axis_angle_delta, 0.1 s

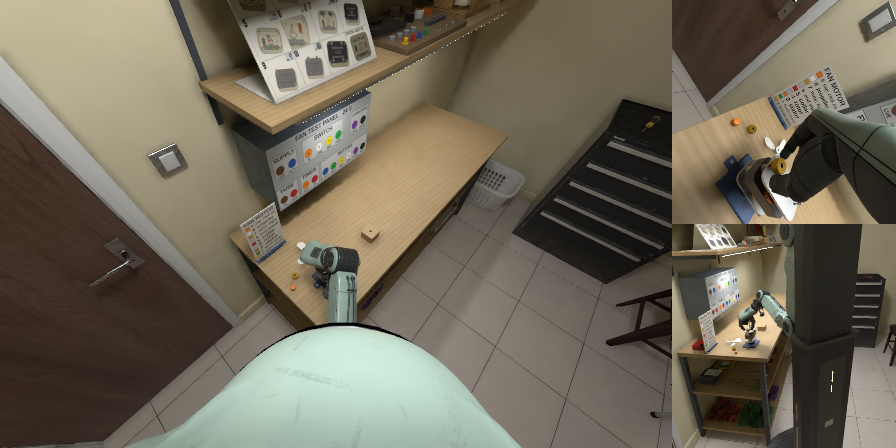R 551 102 141, 31 -15 -94, 42 91 0, 16, tips 19 32 149, 20 81 150, 8 52 88, -13 48 80. Base. Head 5 52. Camera 105 7 956, 61 5 -79, 9 -100 0

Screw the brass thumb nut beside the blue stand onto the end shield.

position: -0.1 0.0 0.0; rotation: 0.06 0.01 1.00 9.0; gripper: 1.6; thumb: 0.0 0.0 0.0; index: 0.1 0.0 0.0; middle: -0.1 0.1 0.2; ring: 0.0 0.0 0.0
base: 0.0 0.0 0.0
head: 0.1 0.0
